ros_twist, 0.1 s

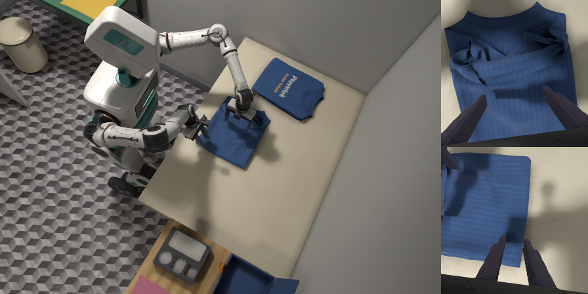R 419 17 842, 38 5 -92, -13 -99 -11, 35. L 533 166 853, 0 0 -100, 99 -15 0, 110. Base. Camera 622 -673 2405, -7 40 -91, 93 37 9

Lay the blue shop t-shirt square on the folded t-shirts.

right_twist: {linear: {x: 0.000, y: 0.000, z: 0.000}, angular: {x: 0.00, y: 0.00, z: 0.00}}
right_gripper: {position: 0.035}
left_twist: {linear: {x: 0.000, y: 0.000, z: 0.000}, angular: {x: 0.00, y: 0.00, z: 0.00}}
left_gripper: {position: 0.110}
cmd_vel: {linear: {x: 0.000, y: 0.000}, angular: {z: 0.00}}
